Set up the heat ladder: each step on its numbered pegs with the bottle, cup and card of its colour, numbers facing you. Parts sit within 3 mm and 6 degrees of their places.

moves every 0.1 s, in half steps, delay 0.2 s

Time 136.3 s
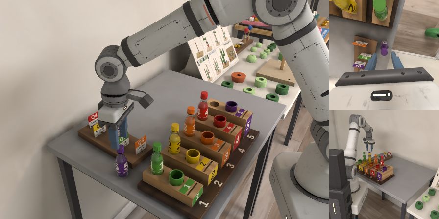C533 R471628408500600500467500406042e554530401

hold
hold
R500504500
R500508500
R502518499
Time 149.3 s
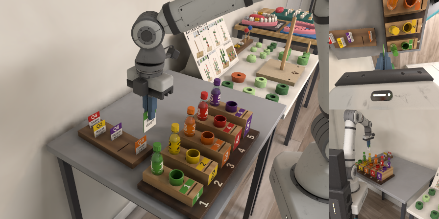C533 R495609408500600501580501439002e581516399

R587552412
R563574436499498498500
R538588460
R516590483
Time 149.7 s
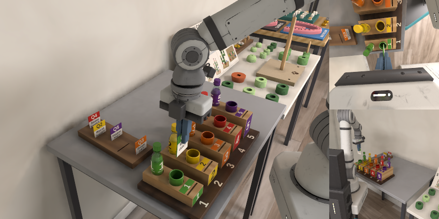C533 R515614388500600500581500442002e597513395

R506576495
R502550499
R500526500
R500512500
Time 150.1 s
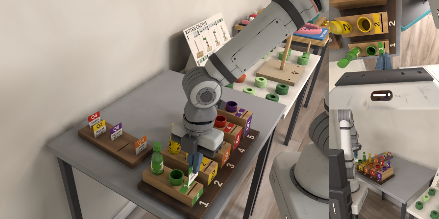C533 R520632383500600500581500442002e590514393

R500506500
R500504500
hold
hold
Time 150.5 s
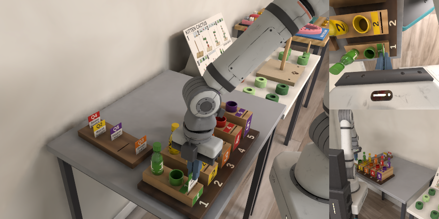C533 R520636383500600500581500442002e588514392

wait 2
R502502499
R501504497
R501506497
R500508500
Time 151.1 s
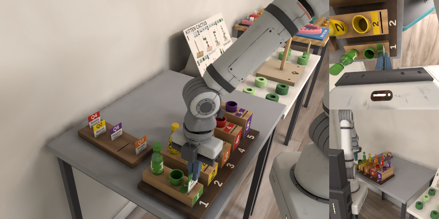C533 R521636383500600500581500442002e587514392

R498506501
R497502499
R497502499
hold
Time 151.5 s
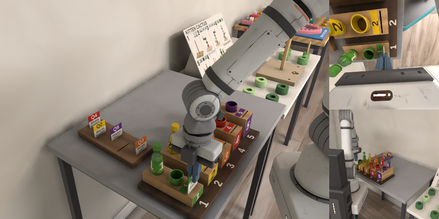C533 R520638383500600500581500442002e586515392

R500502500
hold
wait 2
R502504499500498500506
R503508501
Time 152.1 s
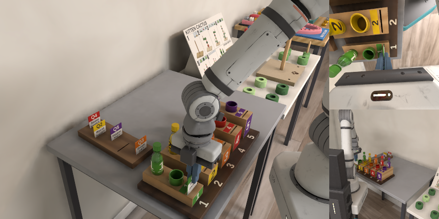C533 R520638383500600500581500442002e586515392

R503510501500496500500
R501508502500496500500
R500506500500496500500
hold
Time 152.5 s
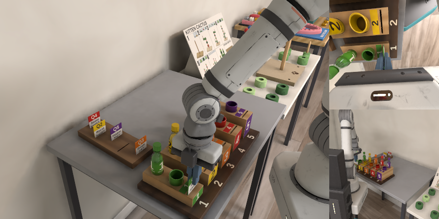C533 R521640383500600500583500444002e585515392

R500502500500498500500
hold
hold
R500500500500498500512
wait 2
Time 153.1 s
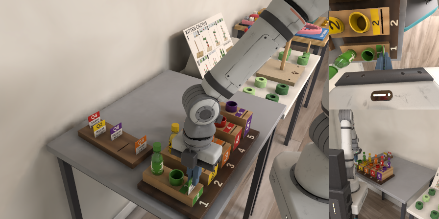C533 R521640383500600500584500445002e584515392

hold
hold
hold
hold
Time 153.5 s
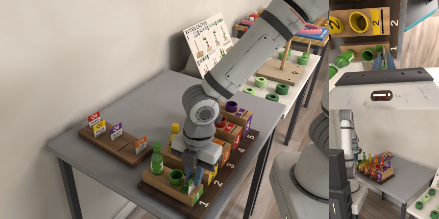C533 R521640383500600500584500446014e584515392

hold
R500486500500500500504
R498468501
R494438505
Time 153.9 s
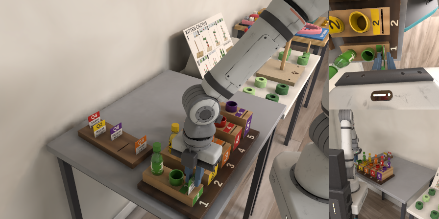C533 R521640383500600500584500446014e584515392

R482414518500502500500
R457412543
R431428567500504500500
R411460585
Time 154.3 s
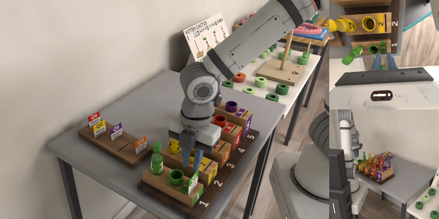C533 R518626385500600500584500445018e592513393

R403488591500504500500
R400506595500504500500
R400516595500504500500
R400524595503504501500
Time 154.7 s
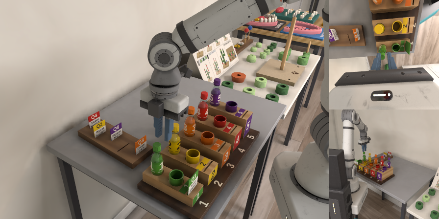C533 R501618400500600500582500443018e582516397

R400532595503504501500
R400540595501504502500
R400546595501504502500
R402548594501504502500
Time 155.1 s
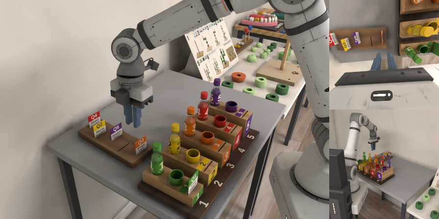C533 R477623423501600500580499441018e562525405

R403546591501504502500
R414542581501504502500
R430538565501504502500
R458528540
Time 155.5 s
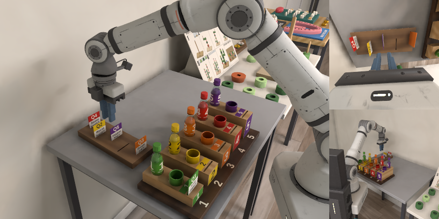C533 R456632442500600499579499438018e542542416

R480520517
R493510504
hold
hold
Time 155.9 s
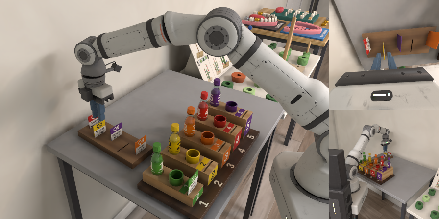C533 R448637449500600500578500437018e533555422

hold
R499504498
R497510499
R497522499
R500530500
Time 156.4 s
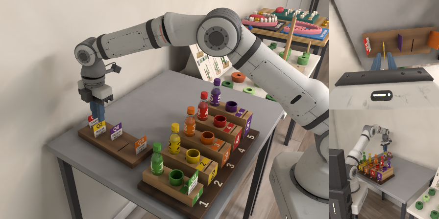C533 R448638449500600500578500437018e533555421

R500536500
R500536500
R500528500
R500514500
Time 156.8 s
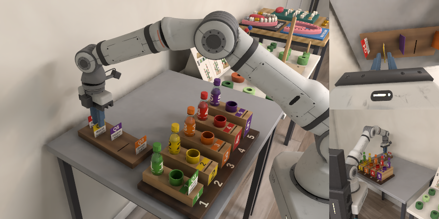C533 R448644449500600500578500437018e532557422

hold
hold
R502500499500500500482
hold
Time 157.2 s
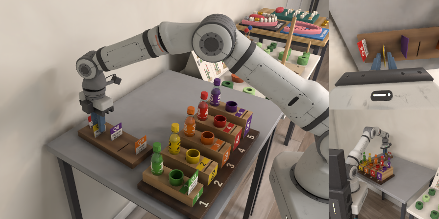C533 R448648449500600500578500437018e531559422

hold
hold
hold
hold
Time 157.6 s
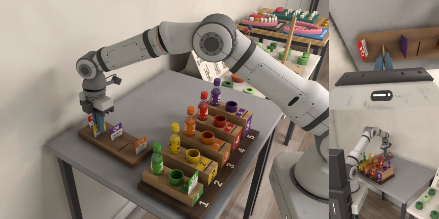C533 R448648449500600500578500437002e531558422

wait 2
R500486500
R500468500
R502436499
R505408497
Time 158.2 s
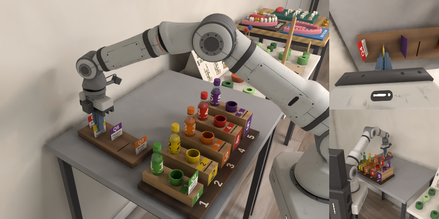C533 R448648449500600500578500437002e531558422

R527392483
R553390468499498498500
R584388450
R606394438500498500500
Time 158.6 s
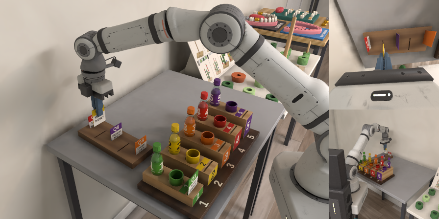C533 R450630448499600500578500437002e536550420

R617418430500496500500
R621448428
R619476429
R619492429499498498500
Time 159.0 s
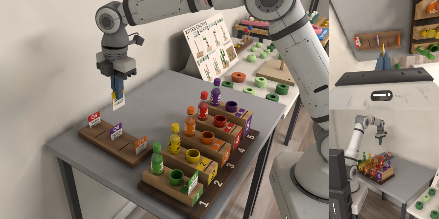C533 R471609436499600500579501439002e558528411

R618500428499496498500
R618502428
R621504428499498498500
R621510428499498498500
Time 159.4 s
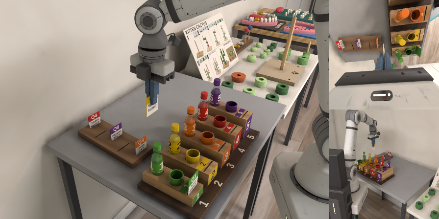C533 R493606423499600500580501440002e582516402

R613530432499496498500
R601552439
R572574456
R543586473
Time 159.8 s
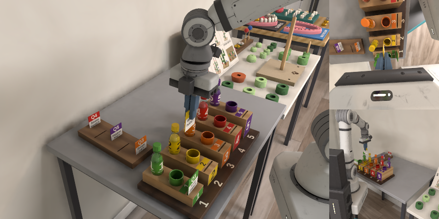C533 R522609406499600500581501442002e605512396

R517584489
R505572497
R500548500
R500526500
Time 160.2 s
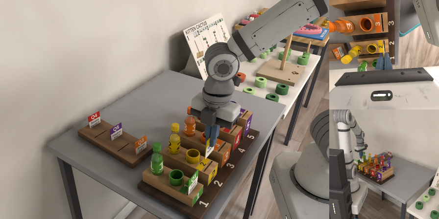C533 R532623400500600500582500442002e607512396

R500510500
R500506500
hold
R500502500
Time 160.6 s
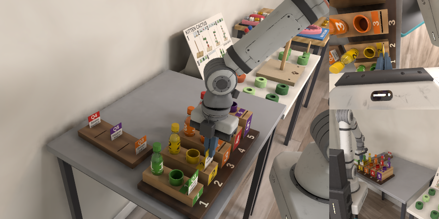C533 R533633400500600500582500442002e601512396

hold
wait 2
R502502499500498500500
R502504499
R500506500
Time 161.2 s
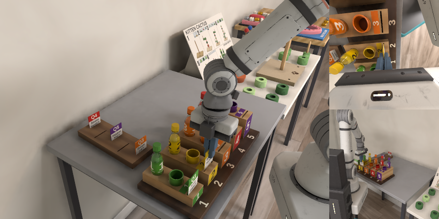C533 R533633400500600500582500442002e601512396

R500508500
R498506501
R497502499
R497502499
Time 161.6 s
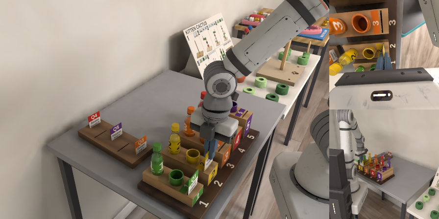C533 R533634400500600500582500443002e600512396

hold
R500502500
hold
hold
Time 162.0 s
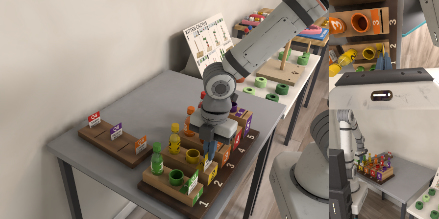C533 R532635400500600500582500443002e599512396

hold
R503504501500498500506
R503508501
R501508502500498500500
R500508500500496500500
R500506500500496500500
